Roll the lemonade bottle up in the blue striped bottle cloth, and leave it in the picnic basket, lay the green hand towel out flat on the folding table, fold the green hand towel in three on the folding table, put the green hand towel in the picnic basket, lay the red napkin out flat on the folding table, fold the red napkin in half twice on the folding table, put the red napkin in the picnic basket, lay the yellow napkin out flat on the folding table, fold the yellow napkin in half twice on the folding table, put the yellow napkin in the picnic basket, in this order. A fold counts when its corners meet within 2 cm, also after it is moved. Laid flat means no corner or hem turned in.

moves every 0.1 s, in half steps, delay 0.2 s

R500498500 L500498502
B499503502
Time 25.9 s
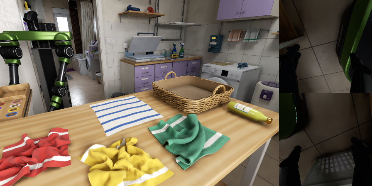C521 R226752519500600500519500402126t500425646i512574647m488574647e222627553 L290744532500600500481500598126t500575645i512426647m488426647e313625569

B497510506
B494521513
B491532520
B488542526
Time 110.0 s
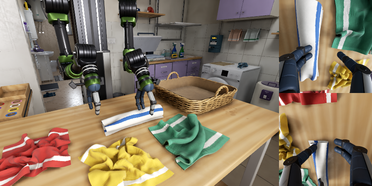C521 R456577390500600500450500587044t500469645i512530647m488530646e397554468 L511581397506599488551486415066t500540645i512457647m488457648e487548502

L475498545m500503499
L481506534
Lm500501500
L495502509i500501500
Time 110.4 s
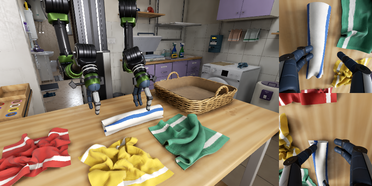C521 R456577390500600500450500587044t500469645i512530647m488530646e397554468 L507579403507599488550486415063t500540645i512460647m488460646e486550507

hold
hold
hold
hold
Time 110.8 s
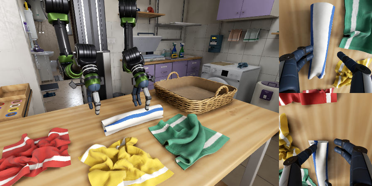C521 R456577390500600500450500587044t500469645i512530647m488530646e397554468 L506580405507599488550486415062t500540645i512460647m488461646e485551509

hold
L494506513
L487514520
L487520522
L492524515
L497526509
L498528502
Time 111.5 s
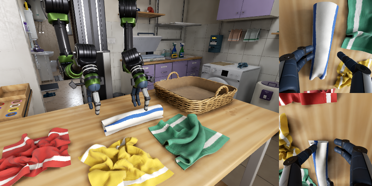C521 R456577390500600500450500587044t500469645i512530647m488530646e397554468 L505582407507599488550486415062t500540645i512460647m488461646e484551512

L502522500
L503514495
L507504493
L508494488
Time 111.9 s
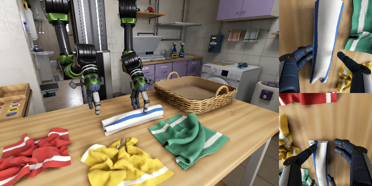C521 R456577390500600500450500587044t500469645i512530647m488530646e397554468 L505586407507599488550486415062t500540645i512460647m488461646e484552513

L510490484
L509488482
L511488482
L511490482
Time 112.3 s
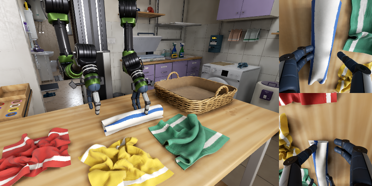C521 R456577390500600500450500587044t500469645i512530647m488530646e397554468 L506586406507599488550486415062t500540645i512460647m488461646e485551512

L511490482
L511490482
L513492482
L513492480
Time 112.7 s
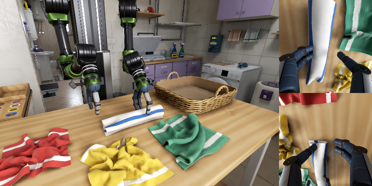C521 R456577390500600500450500587044t500469645i512530647m488530646e397554468 L508584402507599488550486415062t500540645i512460647m488460647e485550508

L513492480
L513492480
L513494482
L513494480m500501500
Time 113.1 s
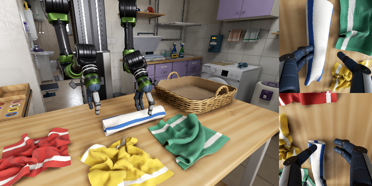C521 R456577390500600500450500587044t500469645i512530647m488530646e397554468 L510583399507599488550486415062t500540645i512460647m488460647e486549505

L513494480
L511494480
L513496480
L513496480
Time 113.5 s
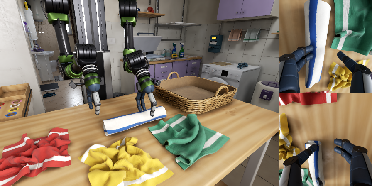C521 R456577390500600500450500587044t500469645i512530647m488530646e397554468 L512582396507599488550486415062t500540645i512461647m488461647e487548501

L513498480
L513498480
L513500480
L513500482
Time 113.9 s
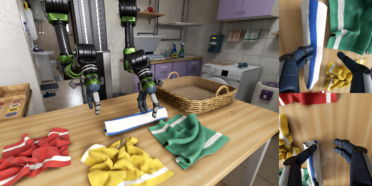C521 R456577390500600500450500587044t500469645i512530647m488530646e397554468 L514582392507599488550486415062t500540645i512461646m488461646e488546498

L510500486
hold
hold
hold
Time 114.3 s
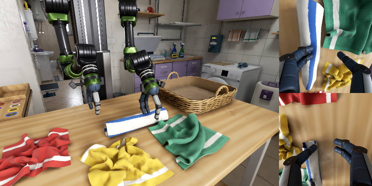C521 R456577390500600500450500587044t500469645i512530647m488530646e397554468 L516582389507599488550486415062t500540645i512461646m488461646e489544495

hold
L498498502
hold
L498494502t500509500i500491500m500492500
L500490502t500513500i500486500m500487500
L500486502t500512500i500487500
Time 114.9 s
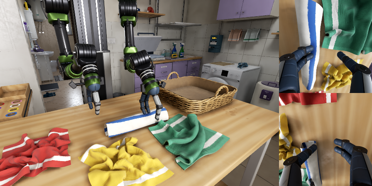C521 R456577390500600500450500587044t500469645i512530647m488530646e397554468 L516582388507599488550486415062t500540645i512461646m488461646e489544494

L500486502i500491500
L498488502502500502500i500497500
L497490505505500503500
L493494509507500505500i500501500
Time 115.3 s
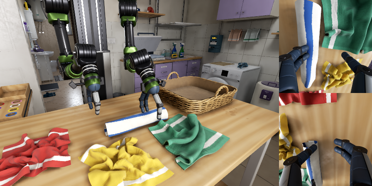C521 R456577390500600500450500587044t500469645i512530647m488530646e397554468 L516581388507599488550486415087t500552646i512448647m488449647e489544494

L488496514509500505500
L485496519511500506500
L480496524511500506500
L476498528511500506500
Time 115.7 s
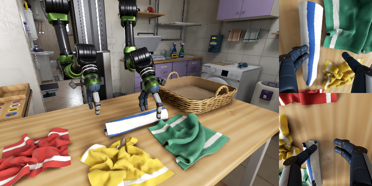C521 R456577390500600500450500587044t500469645i512530647m488530646e397554468 L515580389505599491551490414088t500553645i512447647m488449647e490544493

L471498531511500506500
L474498529509500505500
hold
hold
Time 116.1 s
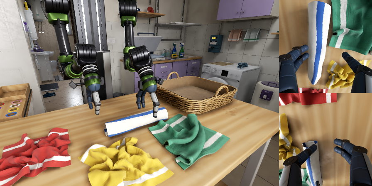C521 R456577390500600500450500587044t500469645i512530647m488530646e397554468 L512579393501600497551497414088t500553645i512448647m488448647e489544493

hold
hold
hold
L493508509
L488516514
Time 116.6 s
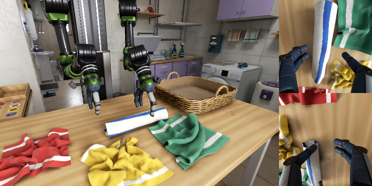C521 R456577390500600500450500587044t500469645i512530647m488530646e397554468 L510579395500600499551499414088t500553645i512448647m488448647e488544494

L485526517
L486528514
L489530510
L493532505
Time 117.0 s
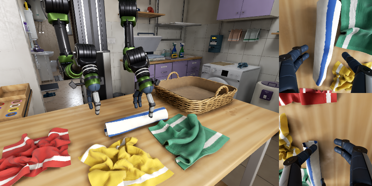C521 R456577390500600500450500587044t500469645i512530647m488530646e397554468 L508582397500600500551500414088t500553645i512448647m488448647e488545496

L497534505
L498534502
L500534502
L500532502
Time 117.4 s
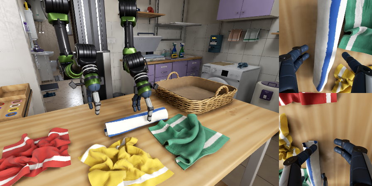C521 R456577390500600500450500587044t500469645i512530647m488530646e397554468 L507587397500600500551500414088t500553645i512448647m488448647e487546498

L500524502
hold
hold
hold
